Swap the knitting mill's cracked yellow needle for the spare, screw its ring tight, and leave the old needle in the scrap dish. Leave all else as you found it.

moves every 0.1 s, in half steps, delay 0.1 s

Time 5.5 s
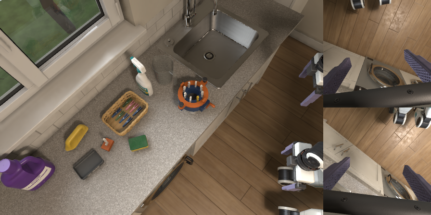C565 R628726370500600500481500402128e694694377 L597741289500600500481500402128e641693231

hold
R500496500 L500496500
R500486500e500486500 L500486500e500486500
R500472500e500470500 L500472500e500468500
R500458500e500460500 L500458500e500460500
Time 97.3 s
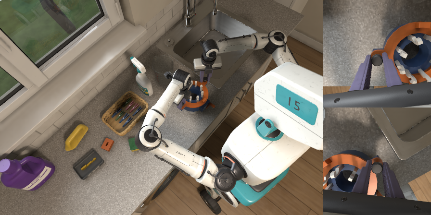C565 R532772416500600500600500500025e605714427 L499772380500600500564500577026e465697313

R498502500500602500500e502490498 L500502500500604500500
R498502500500602500500 L500502500500604500500e498512502
R498502500500604500500 L500502500500604500500
R500502500500604500500 L500502500500604500500
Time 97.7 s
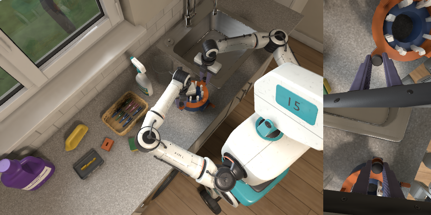C565 R532772416500600500571500430025e606712427 L499772380500600500600500509026e464701313

R498502500500602500500e502490498 L500502500500604500500
R498502500500602500500 L500502500500604500500
R498502500500604500500 L500502500500604500500
R500502500500604500500 L500502500500604500500e498508502
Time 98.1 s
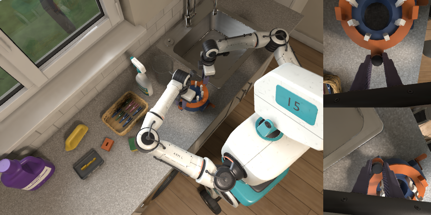C565 R532772416500600500500500400025e606710426 L498772380500600500576500435026e463705313

R500502500500602500500 L500502500500604500500
R500502500500602500500e502488498 L502502500500604500500
R498502500500602500500 L500502500500604500500
R498502500500604500500 L500502500500604500500
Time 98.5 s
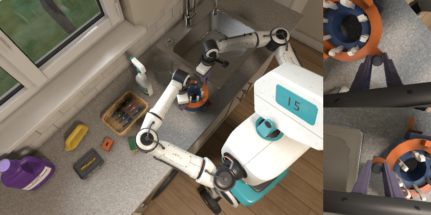C565 R532772416500600500429500430025e606708426 L498772380500600500506500400026e463707314

R498502500500604500500e500486496 L500502500500604500500
R500502500500602500500 L500502500500604500500
R500502500500602500500 L500502500500604500500e500506502
R500502500500604500500 L500502500500604500500
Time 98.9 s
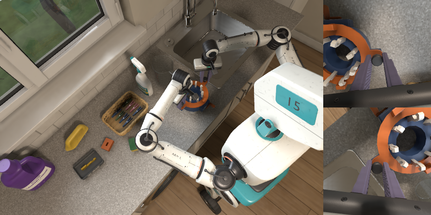C565 R532772416500600500400500502025e606705425 L498772380500600500433500426026e462710314

R500502500500604500500e498486496 L500502498500604500500
R500502500500602500500 L500502498500604500500
R500502500500596500500 L500502498500596500500
R500502500500560500500 L500502500500560500500
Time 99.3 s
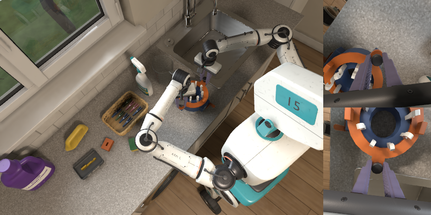C565 R532772416500600500431500572025e606703425 L499772380500600500400500497026e462712315

hold
hold
L500502498500500500500
hold
L500500500
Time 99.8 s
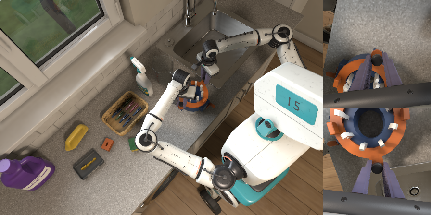C565 R532772416500600500453500588025e606702425 L499772380500600500403500524026e462713315

hold
hold
hold
R500502500500500500510 L500500500500500500510
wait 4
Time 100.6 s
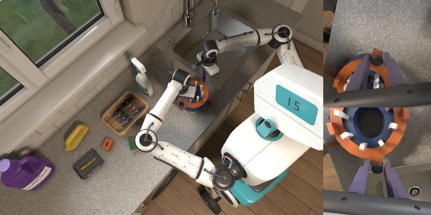C565 R532773416500600500453500588035e606702425 L499772380500600500403500524036e462713315

hold
R500498500500496500500 L500500500500496500500
R500498500500462500500 L500500500500462500500
R500500500500418500500 L500502500500420500500
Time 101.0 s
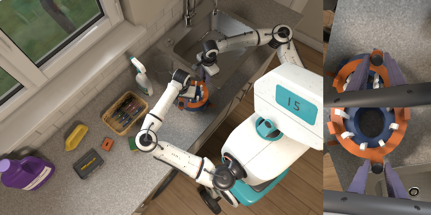C565 R532773416500600500448500586035e606702425 L499772380500600500402500519036e462713315

R500502500500396500500 L500502500500398500500
R500500500500392500500e498508502 L500500500500392500500
R500500500500392500500 L500500500500390500500
R500500500500392500500 L500500500500392500500e501482494
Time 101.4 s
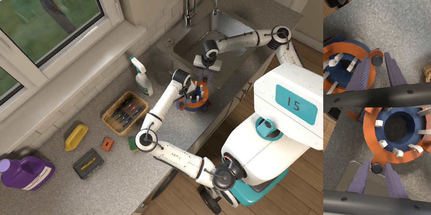C565 R532773416500600500403500524035e607705425 L498773380500600500417500444036e462712315

R500500500500392500500 L500500500500392500500
R500500500500392500500 L500500500500392500500
R500502500500392498500e496506500 L500500500502392500500
R500500500500392500500 L500500500502392500500
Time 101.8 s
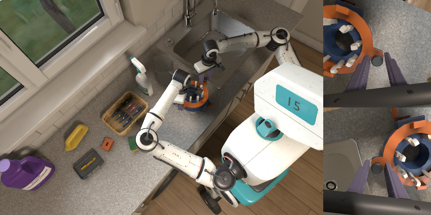C565 R532773416500600500417500444035e606709426 L499773380500600500485500401036e463709314

R500498500500390500500 L500500498500392498500
R500500500502390500500 L500500500500392498500
R498502500502392500500e498506502 L500500502500392500500e504482498
R500500500500392500500 L500500500500392500500
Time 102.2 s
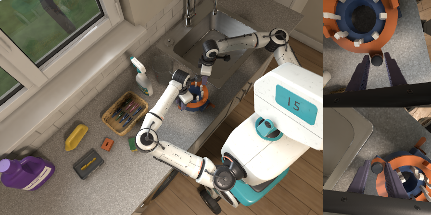C565 R532773416500600500486500401035e606711427 L498773380500600500563500423036e463707314

R500500500500392500500 L502500500500392500500
R500502500500392500500e500510502 L500500500500392500500
R500500500500392500500 L500500500500392500500
R500498500500392500500 L500500500500392500500
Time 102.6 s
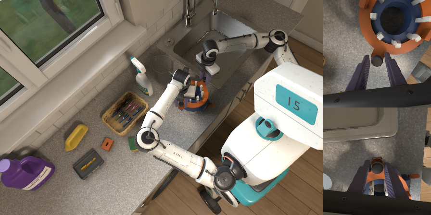C565 R532773416500600500564500423035e606713427 L499773380500600500600500495036e464703313

R500500500502392500500e500504500 L500500500500392500500e506480497
R500500500502392500500 L500500500500392500500
R500500500500392500500 L500498500500392500500
R500500500500390500500e498502500 L500500500500392500500
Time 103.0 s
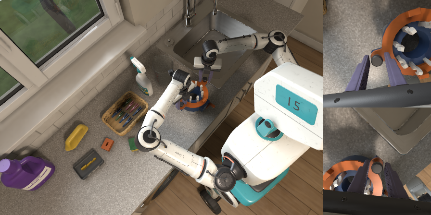C565 R532772416500600500600500495035e605714427 L499773380500600500571500570036e465700313

R500500500500390500500 L500500500500392500500
R500500500500392500500 L500500500500392500500
R500502500500392500500 L500500500500392500500e510476499
R500500500500394500500 L500500500500394500500
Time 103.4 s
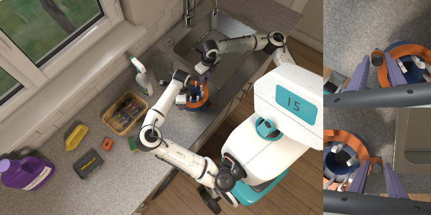C565 R532773416500600500570500571035e605716427 L499773380500600500495500600036e466697313

R500500500500430500500 L500498500500428500500
R500500500500474500500 L500500500
L500500500500496500500
hold
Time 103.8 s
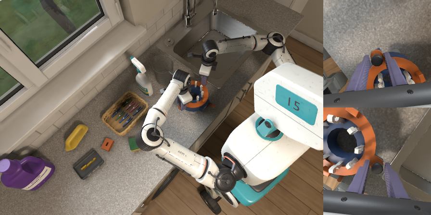C565 R532773416500600500534500594035e605717427 L499773380500600500455500589036e467693312

R500500500500500500465 L500500500500500500465
hold
hold
hold
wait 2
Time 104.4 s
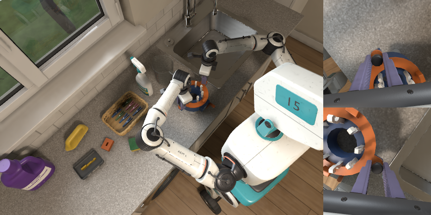C565 R532773416500600500534500594026e605717427 L499773380500600500454500589026e467693312

R500500500500504500500 L500500500500504500500
R500500500500538500500e504494500 L500500500500538500500
R500500500500582500500 L500500500500580500500
R500500500500602500500e504492500 L500500500500602500500
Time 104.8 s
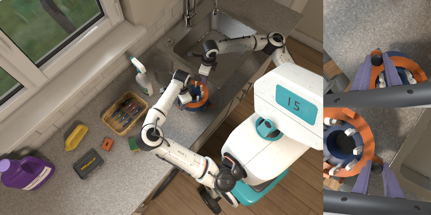C565 R532773416500600500546500589025e605716427 L499773380500600500466500594026e467694312

R500500500500608500500 L500500500500608500500
R500500498500608500500e500490498 L500500500500608500500
R500500498500608500500 L500500500500608500500
R500500498500608500500 L500500500500608502500e496514502
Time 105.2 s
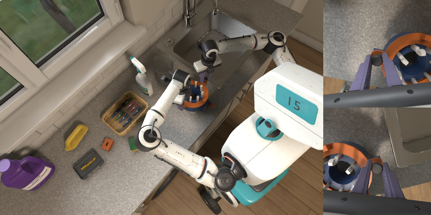C565 R532773416500600500596500528025e605715427 L499773380500600500544500590026e465698313

R500500498500608500500 L500500500500608502500
R498500498500608500500 L500500500500608500500
R498500498500608500500e500488498 L500500500500610500500
R498500500500610500500 L500500500500610500500
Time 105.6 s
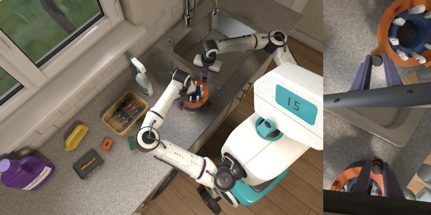C565 R532773416500600500585500448025e606714427 L499773380500600500596500528026e464702313

R498500500500610500500 L500500500500608500500e498508502
R498500500500608500500 L500500500500608500500
R498500500500608500500 L500500500500608500500
R498500500500608500500e502488498 L500500500500608500500
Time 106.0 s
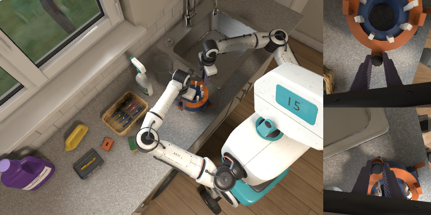C565 R532773416500600500518500402025e606712427 L498773380500600500585500447026e463705313

R498500500500608500500 L502500500500608500500
R498500500500610500500 L502500500500608500500
R498500500500610500500e500490498 L502500500500608500500
R498500500500608500500 L502500500500610500500
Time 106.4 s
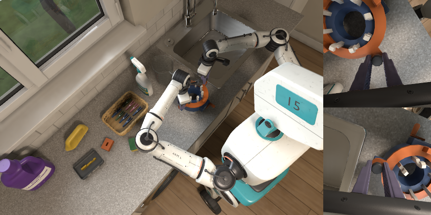C565 R532773416500600500439500421025e606710427 L498773380500600500518500402026e462708314

R498500500500608500500e498486496 L502500500500610500500e498506500
R498500500500608500500 L502500500500608500500
R500500500500608500500 L502500500500608500500
R500500500500608500500e498484496 L502500500500608500500
